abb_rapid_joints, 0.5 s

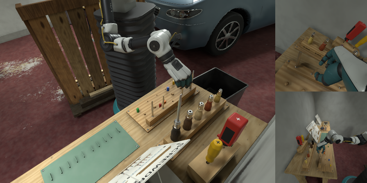R joints 10 25 99 20 -70 28, 511 -363 111, 7 19 -98, 94 -34 0, 12, tips 16 28 124, 15 66 125, 6 44 75, -10 40 66, -21 39 60. Torso joints 432. Base. Camera 654 -923 598, -43 60 -68, 85 51 -9
MoveAbsJ [10.5,24.9,98.9,19.9,-69.8,28.0], vmax, fine, tool0;
g_MoveTo 11.8;
Set_thumb [15.6,28.2,124.1];
Set_index [15.5,66.3,125.3];
Set_middle [6.0,43.7,74.7];
Set_ring [-9.7,40.3,65.8];
Set_little [-21.4,39.0,59.7];
Set_torso [431.6];
Set_base [0.0,0.0,0.0];

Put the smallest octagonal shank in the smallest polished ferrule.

MoveAbsJ [10.5,23.7,97.0,19.5,-68.1,26.6], vmax, fine, tool0;
g_MoveTo 2.3;
Set_thumb [14.4,33.9,124.1];
Set_index [15.6,57.6,125.4];
Set_middle [5.9,44.1,75.1];
Set_ring [-9.8,40.3,65.9];
Set_little [-20.7,38.7,59.7];
Set_base [0.0,0.1,0.0];
